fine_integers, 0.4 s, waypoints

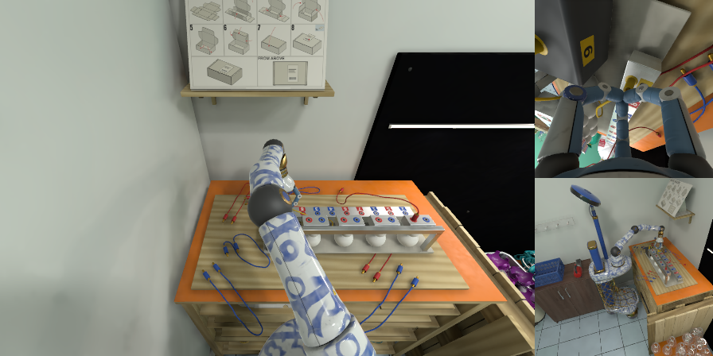R 597 68 963, -24 -25 -94, 95 -28 -16, 0, tips 0 -9 131, 5 5 131, -9 2 130. Base. Head 0 40. Camera 25 151 1602, 76 0 -64, 0 -100 0
59724,6817,96270,24175,18501,-5285,48,0,-855,13123,473,461,13100,-925,243,13036,0,0,0,17,7005

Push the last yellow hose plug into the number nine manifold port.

59874,6977,97059,24190,18521,-5301,2194,0,-1771,13230,1636,941,13250,-1733,1134,13313,3,1,0,17,7009
